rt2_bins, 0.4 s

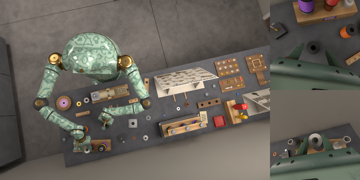R 716 -30 182, 74 17 -65, 22 -98 -1, 43. L 540 75 75, 48 -20 -85, -39 -92 0, 74. Base. Camera 412 307 1405, -12 0 -99, -3 100 1

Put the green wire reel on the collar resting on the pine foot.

0 130 129 123 118 170 127 177 128 128 128 128 128 128 84 128 128 128
